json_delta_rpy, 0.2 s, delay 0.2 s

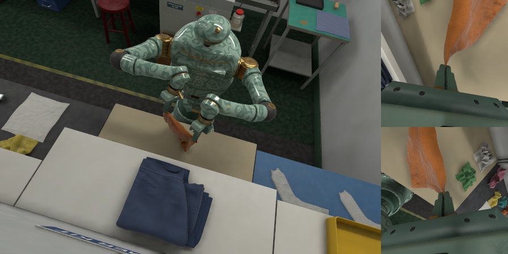R 453 -102 304, 34 -19 -92, 80 -46 39, 3. L 557 76 301, 36 -13 -92, -80 47 -38, 2. Base. Camera 974 73 1198, -46 -3 -89, -26 96 10

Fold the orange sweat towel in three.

{"right": {"position": {"x": 19.7, "y": 0.2, "z": 13.9}, "rotation": {"roll": -0.9, "pitch": -2.7, "yaw": 6.4}, "grip": 0.01}, "left": {"position": {"x": -2.5, "y": 7.6, "z": 13.9}, "rotation": {"roll": -1.4, "pitch": -2.3, "yaw": 6.0}, "grip": 0.01}}
